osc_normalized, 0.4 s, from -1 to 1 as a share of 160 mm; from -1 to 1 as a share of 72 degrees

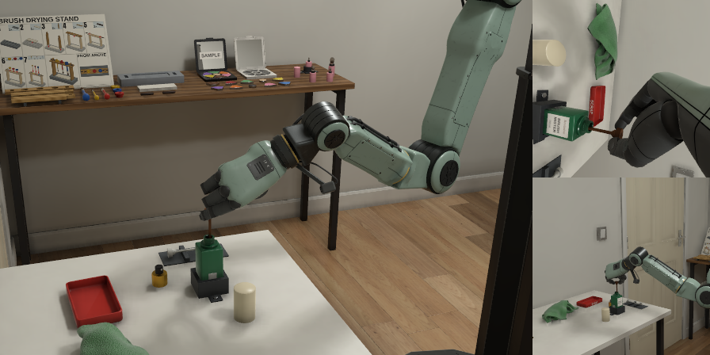R 672 218 168, 59 -49 -64, 64 77 0, 6, tips 20 38 148, 21 71 150, 8 54 75, -13 51 68. Camera 720 1358 685, -12 -92 -37, -99 12 2

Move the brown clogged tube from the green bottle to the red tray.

[0.016, 0.002, 0.389, 0.038, 0.016, -0.010, 1.00, 0.000, 0.000, 0.000, 0.000, 0.000, 0.000, 0.000, 0.000, 0.000, 0.000, 0.000, 0.000]
